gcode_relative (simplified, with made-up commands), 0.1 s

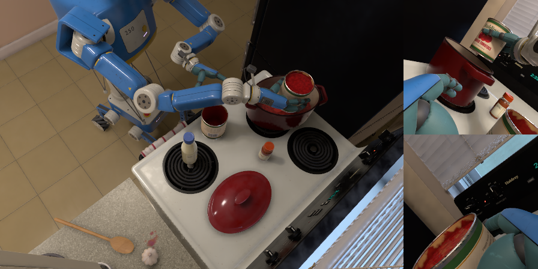R 845 20 228, 37 92 -16, 93 -37 -1, 94, tips 14 -8 124, 20 103 125, 3 99 125. L 574 -75 89, 64 -74 -22, -76 -65 0, 96, tips 15 33 108, 21 -127 109, 4 -128 111. Base. Camera 882 -647 1048, -23 38 -90, 83 56 2

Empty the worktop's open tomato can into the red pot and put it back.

T1 G91 G1 X0.0 Y0.0 Z0.0 A0.0 B0.0 C0.0 S80.3
T2 G91 G1 X0.0 Y0.0 Z0.0 A0.0 B0.0 C0.0 S95.5
